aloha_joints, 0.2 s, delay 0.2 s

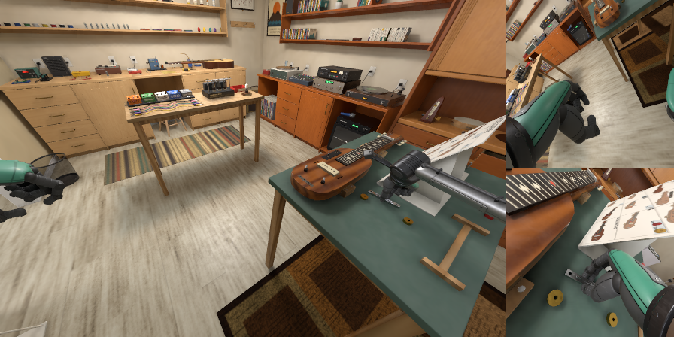R joints 61 63 -59 83 39 -75 76, 568 -473 837, -1 -1 -100, 58 -81 0, 9, tips 15 32 124, 24 55 126, 7 56 125, -10 40 62, -21 39 56. L joints 99 109 -80 112 117 -71 -42, 366 453 1005, 0 0 -100, -73 68 0, 13, tips 17 -27 106, 17 -67 108, 6 -43 74, -10 -40 66, -21 -39 59. Torso joints 225. Base. Head 0 30. Camera 145 18 1290, 79 -1 -62, 0 -100 1
[1.720, 1.905, -1.395, 1.953, 2.045, -1.245, -0.729, 0.13, 0.017, -0.027, 0.106, 0.017, -0.067, 0.108, 0.006, -0.043, 0.074, -0.010, -0.040, 0.066, -0.021, -0.039, 0.059, 1.061, 1.101, -1.029, 1.442, 0.681, -1.301, 1.333, 0.09, 0.015, 0.032, 0.124, 0.024, 0.055, 0.126, 0.007, 0.056, 0.125, -0.010, 0.040, 0.062, -0.021, 0.039, 0.056, 0.225, 0.000, 0.000, 0.000, 0.000, 0.524]

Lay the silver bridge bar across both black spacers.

[1.720, 1.904, -1.396, 1.952, 2.045, -1.245, -0.730, 0.14, 0.017, -0.028, 0.106, 0.017, -0.066, 0.107, 0.006, -0.044, 0.073, -0.010, -0.040, 0.066, -0.021, -0.039, 0.060, 1.119, 1.087, -0.996, 1.497, 0.687, -1.420, 1.325, 0.00, 0.017, 0.048, 0.119, 0.022, 0.046, 0.122, 0.006, 0.049, 0.122, -0.010, 0.040, 0.058, -0.021, 0.040, 0.053, 0.225, 0.000, 0.000, 0.000, -0.001, 0.524]
